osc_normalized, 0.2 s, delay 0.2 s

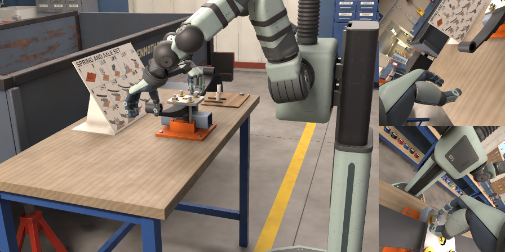R 439 -50 945, -3 1 -100, -91 42 3, 16, tips 12 19 105, 13 59 105, 5 37 62, -8 34 55. L 433 381 998, 0 -1 -100, -97 25 0, 40, tips 37 -22 103, 17 -75 105, 6 -75 107, -11 -74 102. Base. Camera -108 1451 1388, 34 -88 -34, -94 -35 -3

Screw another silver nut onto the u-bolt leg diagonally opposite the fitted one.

[0.002, -0.002, 0.004, 0.000, 0.000, 0.000, 0.81, -0.006, 0.001, 0.000, 0.000, 0.000, 0.000, 0.000, 0.000, 0.000, 0.000, 0.000, 0.000, 0.000, 0.000, 0.000, 0.000, 0.000, 0.000, 0.01, 0.000, 0.000, 0.000, 0.000, 0.000, 0.000, 0.000, 0.000, 0.000, 0.000, 0.000, 0.000, 0.000, 0.000, 0.000]
